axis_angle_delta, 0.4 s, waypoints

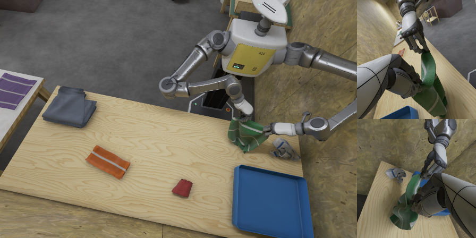R 458 1 297, 5 11 -99, 46 88 12, 0, tips 18 45 134, 27 57 137, 6 60 133, -12 54 132. L 529 149 298, -5 -11 -99, -4 99 -11, 0, tips 18 -45 134, 24 -60 135, 10 -60 137, -11 -53 131. Base. Camera 950 -362 1150, -43 0 -90, -16 98 8

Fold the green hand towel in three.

right position: 1.0 -5.9 4.0; rotation: 0.32 0.04 0.95 7.0; thumb: 0.6 4.3 -2.7; index: -0.9 -2.9 -1.4; middle: 0.0 -0.8 -0.4; ring: 0.1 0.0 -0.1
left position: -2.3 -4.4 4.0; rotation: -0.15 0.06 0.99 14.4; thumb: 0.6 -4.4 -2.7; index: -0.3 2.3 -1.1; middle: -0.4 1.7 -0.9; ring: 0.0 -0.1 0.0
base: 0.0 0.0 0.0
